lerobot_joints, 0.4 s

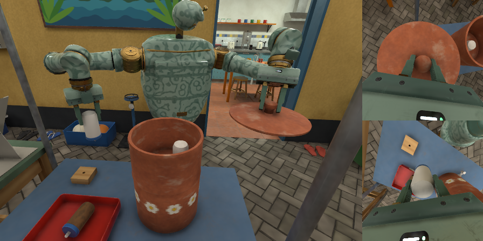R joints 63 87 -46 121 137 -123 -125, 362 -419 328, -1 0 -100, -38 93 1, 51. L joints 86 29 -49 86 109 -115 -135, 612 140 424, 38 -32 -87, -65 -76 0, 37. Torso joints 316. Base. Camera 1029 -272 628, -86 26 -44, 28 96 2
{"right_j1.pos": 63.0, "right_j2.pos": 87.1, "right_j3.pos": -45.8, "right_j4.pos": 121.2, "right_j5.pos": 136.8, "right_j6.pos": -123.5, "right_j7.pos": -125.4, "right_grip.pos": 46, "left_j1.pos": 85.6, "left_j2.pos": 28.8, "left_j3.pos": -49.0, "left_j4.pos": 86.3, "left_j5.pos": 108.7, "left_j6.pos": -115.1, "left_j7.pos": -135.1, "left_grip.pos": 34, "t1.pos": 316.2, "forward.pos": 0.0, "left.pos": 0.0, "turn_left.pos": 0.0}

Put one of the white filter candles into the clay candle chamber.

{"right_j1.pos": 91.9, "right_j2.pos": 70.5, "right_j3.pos": -61.4, "right_j4.pos": 113.7, "right_j5.pos": 157.8, "right_j6.pos": -147.3, "right_j7.pos": -115.9, "right_grip.pos": 37, "left_j1.pos": 85.9, "left_j2.pos": 29.0, "left_j3.pos": -48.9, "left_j4.pos": 86.6, "left_j5.pos": 109.1, "left_j6.pos": -115.4, "left_j7.pos": -134.7, "left_grip.pos": 25, "t1.pos": 315.5, "forward.pos": 0.0, "left.pos": 0.0, "turn_left.pos": 0.0}
